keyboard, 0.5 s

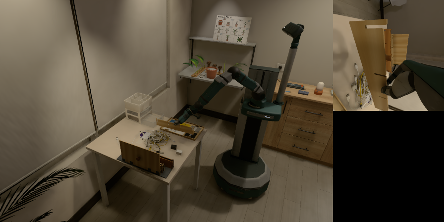R 69 1001 1506, -65 67 36, -49 -1 -87, 0, tips 16 38 124, 17 53 125, 7 44 65. Base. Camera 1151, 0 51 86, 100 0 0

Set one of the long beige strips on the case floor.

> d28 f15 w53 e3 j2 thumb 0 1 -1
